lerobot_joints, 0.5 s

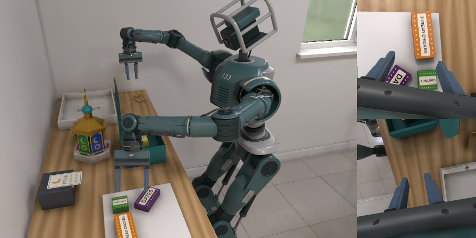R joints 119 48 -102 82 -63 96 -58, 497 -257 271, -1 19 -98, 100 7 0, 30. L joints 100 48 -106 80 -112 94 110, 558 416 128, 11 51 -85, 98 -20 1, 78. Torso joints 389. Base. Camera 571 1170 754, -19 -87 -45, -98 21 0
{"right_j1.pos": 118.9, "right_j2.pos": 47.8, "right_j3.pos": -102.4, "right_j4.pos": 82.4, "right_j5.pos": -62.7, "right_j6.pos": 96.1, "right_j7.pos": -58.1, "right_grip.pos": 27, "left_j1.pos": 100.0, "left_j2.pos": 48.0, "left_j3.pos": -105.5, "left_j4.pos": 80.2, "left_j5.pos": -111.6, "left_j6.pos": 93.9, "left_j7.pos": 110.3, "left_grip.pos": 71, "t1.pos": 389.4, "forward.pos": 0.0, "left.pos": 0.0, "turn_left.pos": 0.0}

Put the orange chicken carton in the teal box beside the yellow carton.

{"right_j1.pos": 118.9, "right_j2.pos": 47.9, "right_j3.pos": -102.4, "right_j4.pos": 82.5, "right_j5.pos": -62.7, "right_j6.pos": 96.1, "right_j7.pos": -58.1, "right_grip.pos": 27, "left_j1.pos": 92.9, "left_j2.pos": 39.5, "left_j3.pos": -104.5, "left_j4.pos": 47.3, "left_j5.pos": -109.6, "left_j6.pos": 89.5, "left_j7.pos": 104.5, "left_grip.pos": 71, "t1.pos": 389.4, "forward.pos": 0.0, "left.pos": 0.0, "turn_left.pos": 0.0}
